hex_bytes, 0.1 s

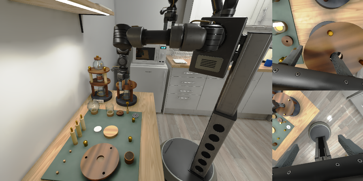R 241 35 995, 0 100 0, 61 0 79, 110. L -87 430 874, 0 100 0, 39 0 92, 81. Base. Camera 1361, 2 47 88, 100 -3 0

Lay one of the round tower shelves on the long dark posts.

8008008008008008000008017FE7F480080080039B800800800
